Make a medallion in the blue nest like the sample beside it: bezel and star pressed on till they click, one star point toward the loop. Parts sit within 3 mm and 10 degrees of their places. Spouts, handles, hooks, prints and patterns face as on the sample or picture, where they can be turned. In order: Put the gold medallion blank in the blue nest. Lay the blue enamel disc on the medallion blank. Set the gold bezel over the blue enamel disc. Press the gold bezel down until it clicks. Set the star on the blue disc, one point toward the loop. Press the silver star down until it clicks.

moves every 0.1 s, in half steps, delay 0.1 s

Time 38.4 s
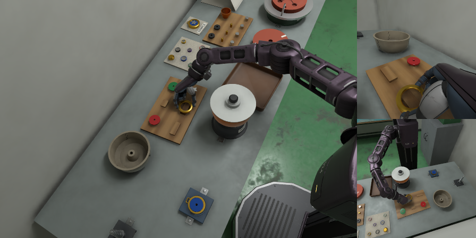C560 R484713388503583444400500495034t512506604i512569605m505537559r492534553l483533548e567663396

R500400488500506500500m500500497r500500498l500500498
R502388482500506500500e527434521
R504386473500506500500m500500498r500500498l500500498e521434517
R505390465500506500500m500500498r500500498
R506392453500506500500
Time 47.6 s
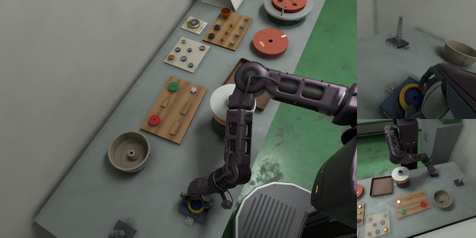C560 R492716295487591460404500529026t514513590i513566591m505537562r492534555l482533550e535650366

R500520498
R500522498i499501501
R500524498t497498501
hold
Rt496498501i499502502
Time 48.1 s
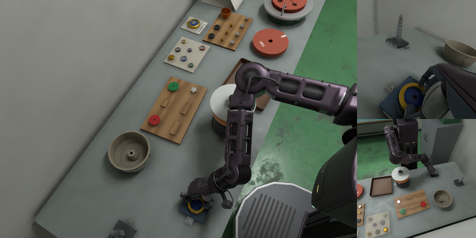C560 R492716295487591460404499529026t516513590i514566590m505537562r492534555l482533550e536651366

Rt495498501
Rt494498501i498502503
hold
R500516498t497504501i500496502
R500506498t498505500i500495501e497496496
R500492498e498486498
R501480496e498478498
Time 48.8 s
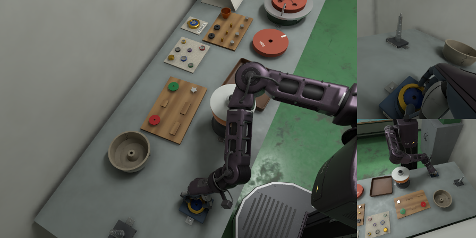C560 R492716295488591460404500529023t514515591i513564591m505537562r492534555l482533550e535650366

R501466496i501495500
R502462498t500499500i500498500
R497456506500504500500t501508498i502489496m500500499r500500499l500500499
R487444522498508500500t500502500i500498500m500500501r500500501l501500500
R476438544498512500500t501503500m500500501r500500501e520450532
